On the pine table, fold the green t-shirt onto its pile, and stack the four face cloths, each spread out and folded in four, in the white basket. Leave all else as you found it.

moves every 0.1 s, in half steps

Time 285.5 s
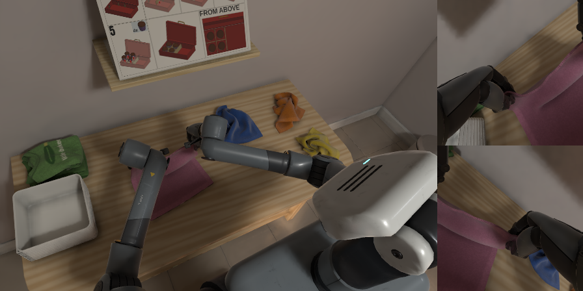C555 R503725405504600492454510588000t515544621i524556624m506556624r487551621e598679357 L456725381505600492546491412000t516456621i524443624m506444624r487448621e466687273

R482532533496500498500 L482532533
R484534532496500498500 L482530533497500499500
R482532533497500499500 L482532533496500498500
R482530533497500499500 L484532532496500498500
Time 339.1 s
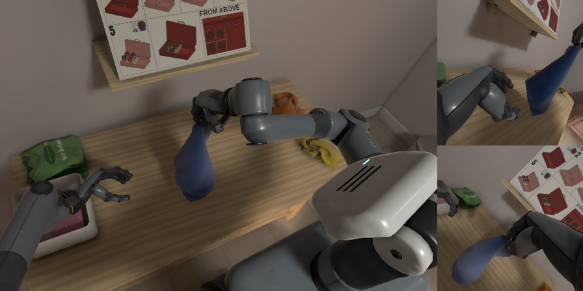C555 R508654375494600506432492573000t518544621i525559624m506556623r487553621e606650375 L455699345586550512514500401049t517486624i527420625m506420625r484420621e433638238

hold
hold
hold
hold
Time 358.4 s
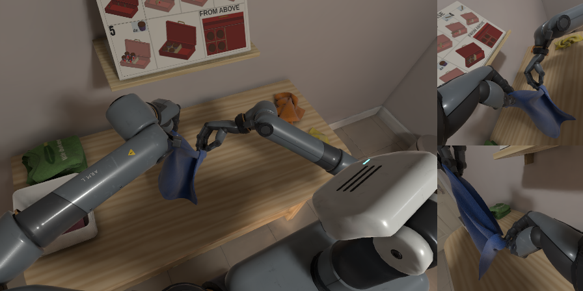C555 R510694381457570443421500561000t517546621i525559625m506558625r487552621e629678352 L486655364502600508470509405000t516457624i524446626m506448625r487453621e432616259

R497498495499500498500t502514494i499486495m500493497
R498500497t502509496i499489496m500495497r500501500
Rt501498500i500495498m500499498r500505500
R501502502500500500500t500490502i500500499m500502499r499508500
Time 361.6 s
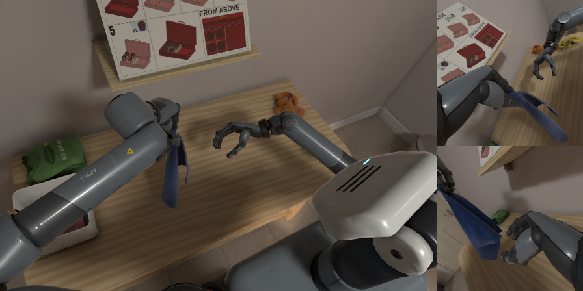C555 R527697386441548435426500567040t516518624i526575625m506575625r485575621e639681340 L486654364503600508470509405000t516457624i524446626m506448625r487453621e432616258

hold
hold
hold
hold
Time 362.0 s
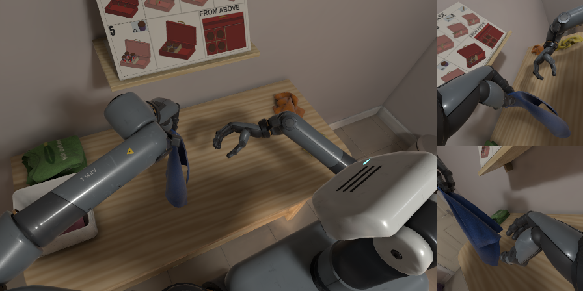C555 R527697386441548435426500567040t516518624i526575625m506575625r485575621e639681340 L486654364503600508470509405000t516457624i524446626m506448625r487453621e432616258

hold
hold
hold
hold
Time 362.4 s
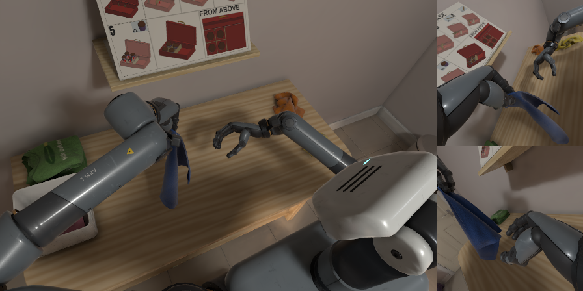C555 R527697386441548435426500567040t516518624i526575625m506575625r485575621e639681340 L486654364503600508470509405000t516457624i524446626m506448625r487453621e432616258

hold
hold
hold
hold
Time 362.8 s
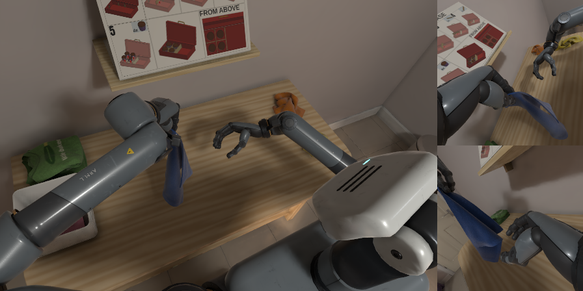C555 R527697386441548435426500567040t516518624i526575625m506575625r485575621e639681340 L486654364503600508470509405000t516457624i524446626m506448625r487453621e432616258

hold
hold
L500500500500498504500
L500500500502496508500
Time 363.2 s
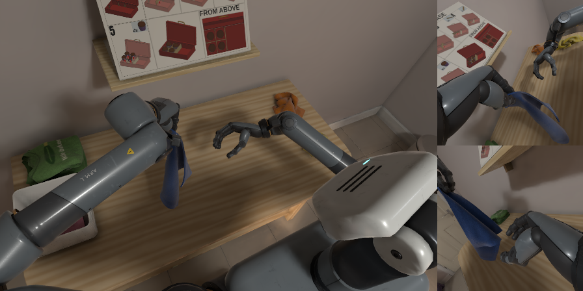C555 R527697386441548435426500567040t516518624i526575625m506575625r485575621e639681340 L486654364502600508471509405000t516457624i524446626m506448625r487453621e432616259

L502500499501494511500
L503498501502492515500
L503498501503492517500
L503500501503492517500
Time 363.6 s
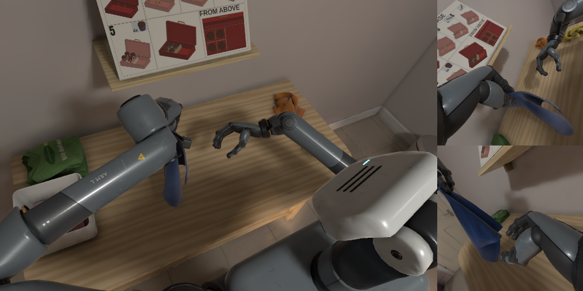C555 R527697386441548435426500567040t516518624i526575625m506575625r485575621e639681340 L486654364491599510475507403000t516457624i524446626m506448625r487453621e432616261

L501500502504490519500
L504500502502490520500
L504500502501490522500
L504500502501488522500
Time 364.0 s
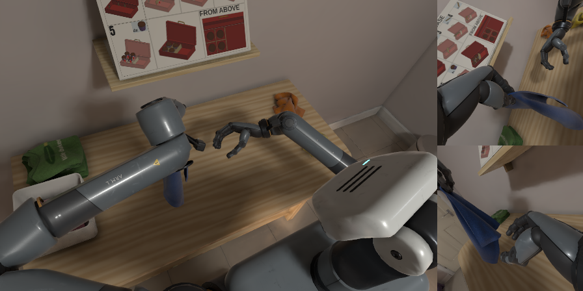C555 R527697386441548435426500567040t516518624i526575625m506575625r485575621e639681340 L486654365476596510481506402000t516457624i524446626m506448625r487453621e433616267

L503502501501488522500
L503500501501488522500
L502500503499488523500
L502502503499490523500
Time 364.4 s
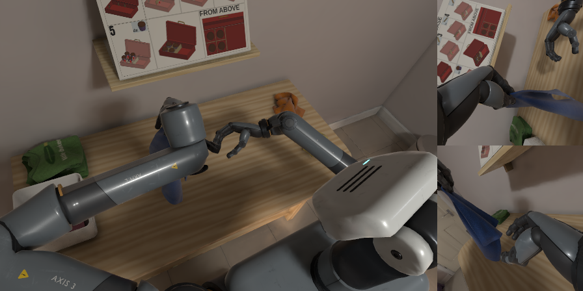C555 R527697386441548435426500567040t516518624i526575625m506575625r485575621e639681340 L485654365459591508489504401000t516457624i524446626m506448625r487453621e435616275

L504502502499490523500
L504502502499490523500
L502502503498490522500
L501502502499490519500
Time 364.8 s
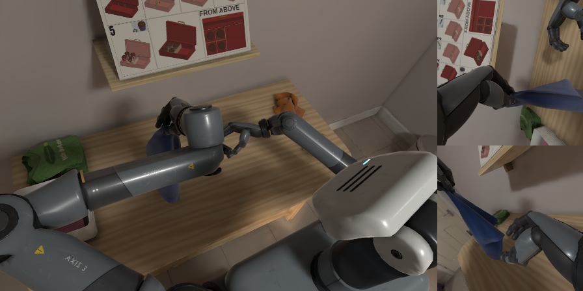C555 R527697386441548435426500567040t516518624i526575625m506575625r485575621e639681340 L485654366444583504496502400000t516457624i524446626m506448625r487453621e438615284

L501500502498492517500
L501502502498492517500
L501502502498492517500
L501500502499494514500
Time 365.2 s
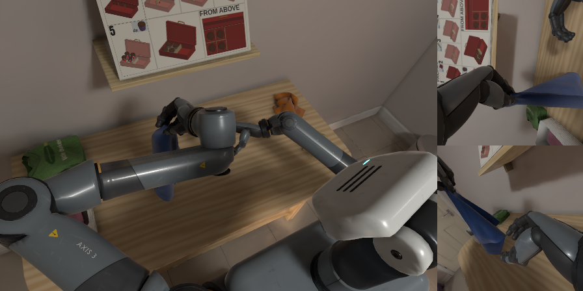C555 R527697386441548435426500567040t516518624i526575625m506575625r485575621e639681340 L485654366434575499502501400000t516457624i524446626m506448625r487453621e442615291

L503500501497496511500
L501500502498496508500
hold
hold
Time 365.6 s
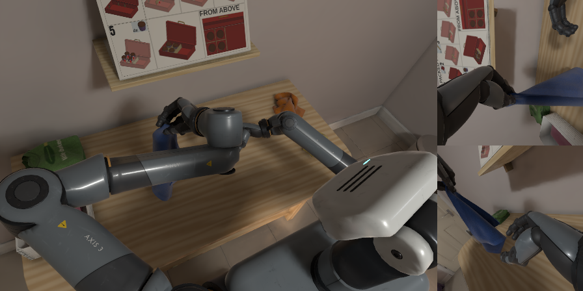C555 R527697386441548435426500567040t516518624i526575625m506575625r485575621e639681340 L485654366429571496505500400000t516457624i524446626m506448625r487453621e444614294

hold
hold
hold
hold
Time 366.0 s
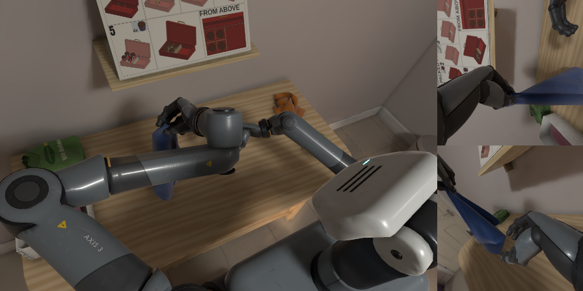C555 R527697386441548435426500567040t516518624i526575625m506575625r485575621e639681340 L485654366429571496505500400000t516457624i524446626m506448625r487453621e444614294

hold
hold
hold
hold
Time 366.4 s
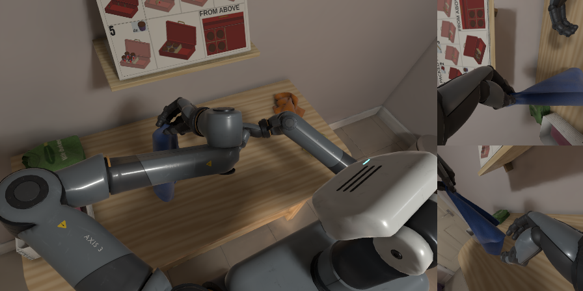C555 R527697386441548435426500567040t516518624i526575625m506575625r485575621e639681340 L485654366430571496505500400000t516457624i524446626m506448625r487453621e444614294

hold
hold
hold
hold
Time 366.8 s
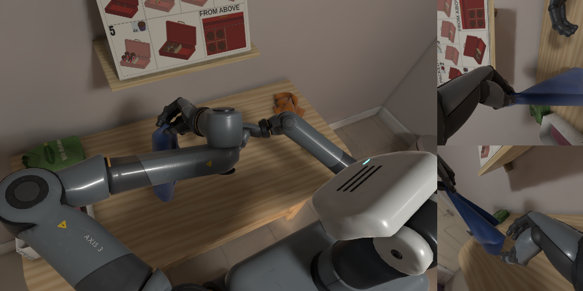C555 R527697386441548435426500567040t516518624i526575625m506575625r485575621e639681340 L485654366430571496505500400000t516457624i524446626m506448625r487453621e444614294

hold
hold
R501500497498504501500 L503500501500496500500
R502502496498508501500i500501500m500501500 L504500502500492500500e510494513
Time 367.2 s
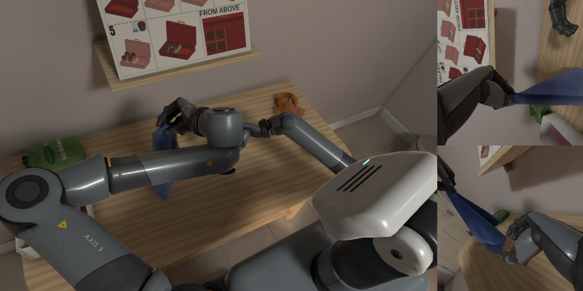C555 R527697386441548435426500568040t516518624i526575625m506575625r485575621e639681340 L485654366430571496506500400000t516457624i524446626m506448625r487453621e444614294

R503502494498512501500 L505500504500488500500e514486517
R505504493500514500500r500501500 L504500507501486502500
R504504491498516501500 L505500509501486502500e519484521
R504502491498516501500 L505500509500484500500e521478520
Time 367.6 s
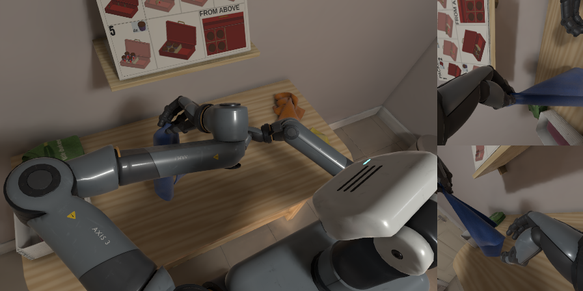C555 R527698385434547441434501575041t516518624i526575625m506576625r485576621e643682335 L486654367430571489515500401000t516457624i524446626m506448625r487453621e448612299

R504502491498518501500 L505498509500482500500e523474521
R506504490498520501500t501499500i500501500m500501500 L506498510500480500500e526472522
R506504490499520503500 L506498510500480500500e532468523
R506502490499518503500e515502469 L508500509500480500500e530472520
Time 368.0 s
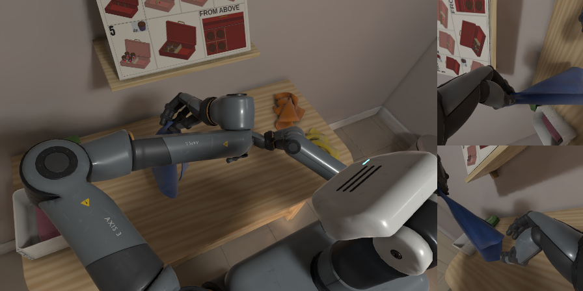C555 R528698383426546451445501583042t517518624i526576625m506576625r485576621e646683328 L487654369432570479529500404000t516457624i524446626m506449625r487453621e453606303

R502500492498512501500e526478501 L506500506500488500500e519482512
R500502496e536450535
R498502501e534434552
Re528430553
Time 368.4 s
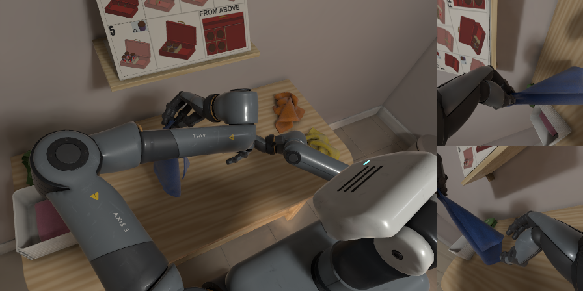C555 R528698382423545454449501586043t517517624i526576625m506577625r485576621e653674333 L488654370433570475535500406000t516456624i524446626m506449625r487453621e456603305

R501502502e521432550
Re517434546
R502500499e509440541
R502500499e505446534
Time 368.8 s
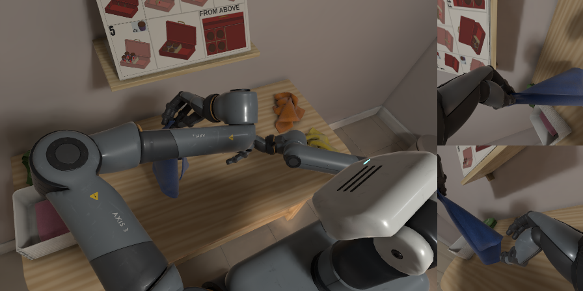C555 R528698382423545454449500586043t517517624i526576625m506577625r485576621e656660343 L488654370433570475534500406000t516456624i524446626m506449625r487453621e456603305

Re501458527
R501500502499502498500e498466522
Re498474517
hold
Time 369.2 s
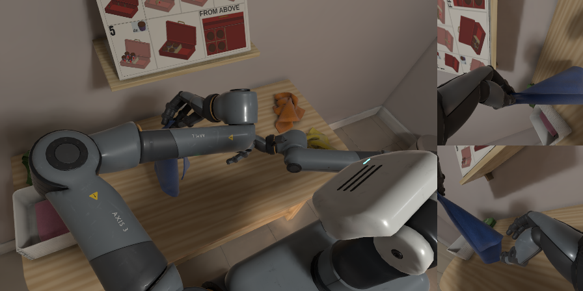C555 R528698382423545454449501586043t517517624i526576625m506577625r485576621e656652348 L488654370433570475534500406000t516456624i524446626m506449625r487453621e456603305

R500502500e498490508
Re498490508
R500500500
R500498500
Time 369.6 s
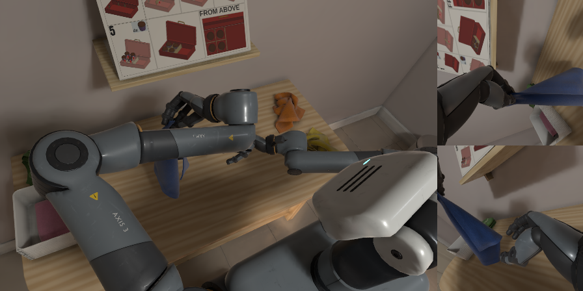C555 R528699382423545454449501586043t517517624i526576625m506577625r485576621e656651349 L488654370433570475534500406000t516456624i524446626m506449625r487453621e456603305

R500498500501500502500
hold
R499500498500504500500t500499500r500501500e499512494 L500500500500496500500
R502502495500510500500e506536474 L503500505500488500500e516486512
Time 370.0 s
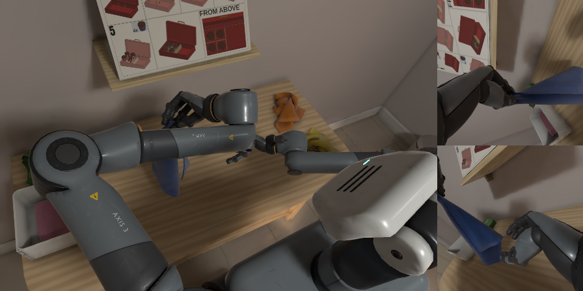C555 R528698382423545455450500587043t517517624i526576625m506577625r485576621e656651348 L488654370434570475535500406000t516456624i524446626m506449625r487453621e456603305

R504506486498516501500e511560450 L506500510500480500500e531474519
R505502488499520503500e511568439 L510498513500476500500e540472521
R506500490501522502500e505566435 L507498512500474500500e541474520
R504502491501520502500 L507500512500474500500e541476520
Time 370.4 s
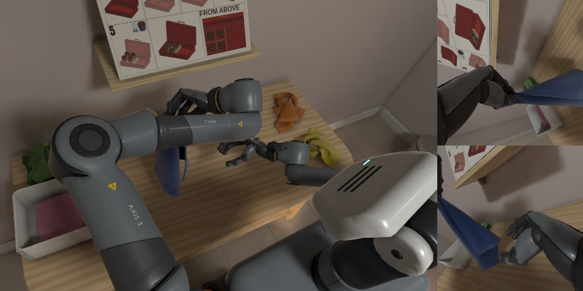C555 R529699380417544466462501593043t517517624i526576625m506577625r485577621e658664336 L489654372439570464550499414000t516456624i524446626m506449625r487453621e464598309

R500504491499518503500 L505500513500476500500e543476519
R498504492499518503500 L505500513500476500500e542480518
R500504491501520502500 L504500511502476499500e543480515
R499502489500520500500 L506500510503476501500e543484515
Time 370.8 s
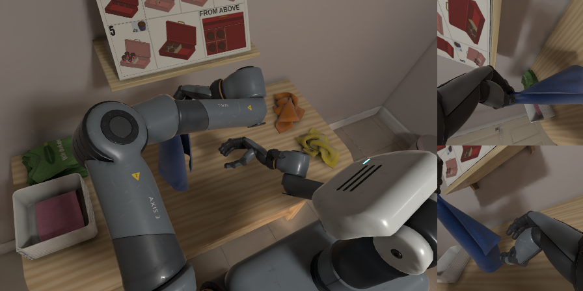C555 R529700379413543478476500597043t517517624i526576625m506577625r485577621e656676323 L491655375447571453565499424000t516456623i524446626m506449625r487453621e473593313

R495502487500520500500 L506498510501476502500e546486516
R493504488501520502500 L506500510500476500500e546490516
R493504488499522503500 L504500511500478500500e544490512
R492504486498522501500 L504500511500478500500e544494512
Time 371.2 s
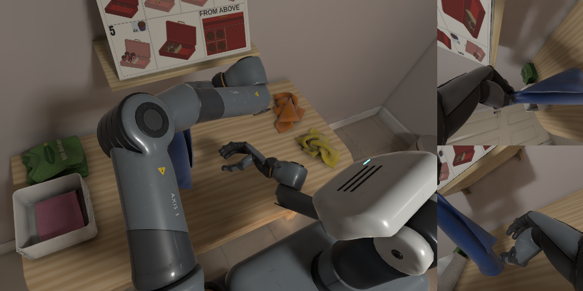C555 R528701377410543492491500600043t517517624i526576625m506577625r485577621e648687308 L492655377455570445578500437000t516456623i524446626m506449625r487453621e483591316

R490504487500520500500 L505498509500480500500e541496511
R490504487500520500500 L505500509500480500500e535502510
R491504489501520502500 L503500510500482500500e531504510
R491504489501518502500 L502500508500484500500e528506509
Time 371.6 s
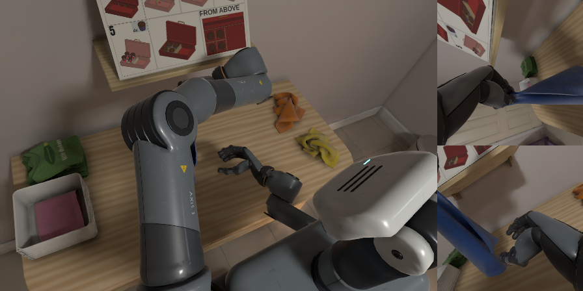C555 R526702375410542506507500600043t517517624i526576625m506577625r485577621e637693292 L493655379464570438586500450000t517455623i524445626m506449625r487453621e491591319

R491504489500516500500 L503500505502484499500e526506509
R492504491500514500500 L503500505500486500500t506465480
R493502492500514500500e468502463 L504498507501488502500e523506508
R494502494500512500500e477500476 L503500505501490502500e524504505
